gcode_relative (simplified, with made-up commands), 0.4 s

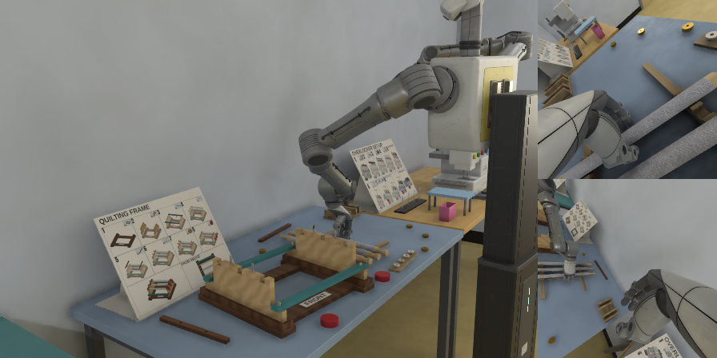R 533 -427 533, -1 0 -100, 77 64 -1, 31, tips 15 27 134, 25 74 136, 6 74 136, -11 74 131. L 535 19 29, -1 26 -97, -2 97 26, 36, tips 14 -24 134, 25 -76 135, 7 -76 135, -11 -77 132. Base. Camera -686 1620 739, 69 -69 -22, -71 -71 -3

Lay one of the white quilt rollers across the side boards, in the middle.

T1 G91 G1 X0.0 Y0.0 Z0.0 A0.0 B0.0 C0.0 S30.6
T2 G91 G1 X0.0 Y0.0 Z0.0 A0.0 B0.0 C0.0 S23.2
T2 M100 (thumb) 0.8 -4.6 0.0
T2 M100 (index) 0.0 7.0 0.0
T2 M100 (middle) 0.0 5.6 0.0
T2 M100 (ring) 0.0 8.1 0.0
